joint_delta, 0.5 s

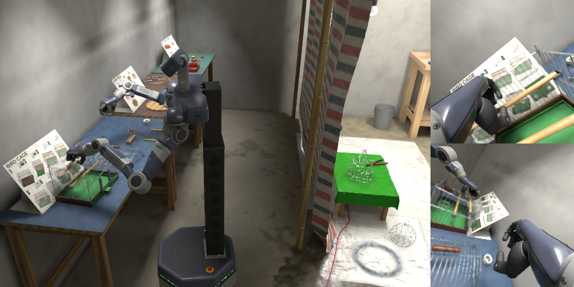R joints 79 69 -64 90 107 -65 -41, 520 -320 260, 31 29 -91, 67 61 42, 14, tips 17 27 107, 18 67 108, 6 44 74, -10 40 66, -22 39 60. L joints 35 52 -65 92 29 -51 24, 631 75 169, 38 -18 -91, -85 33 -42, 9, tips 18 -30 106, 18 -65 107, 6 -43 74, -10 -41 66, -22 -40 58. Torso joints 588. Base. Camera 32 1897 1185, -7 -89 -46, -100 9 -1

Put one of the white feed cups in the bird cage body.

R500500500500500500500501t500500500i500500500m500500500r500500500l500500500 L477609555525579402521501t500500500i500500500m500500500r500500500l500501501 B500500500
